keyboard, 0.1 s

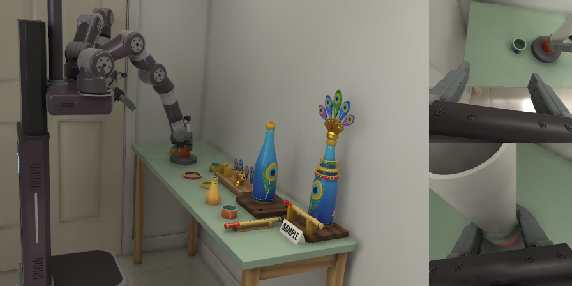R -102 582 2119, 11 62 78, 99 0 -14, 56. L -383 431 2256, 71 67 20, 28 -1 -96, 94. Base. Camera 1356, 2 25 97, 100 -7 0

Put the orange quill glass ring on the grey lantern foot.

R> d1 z17
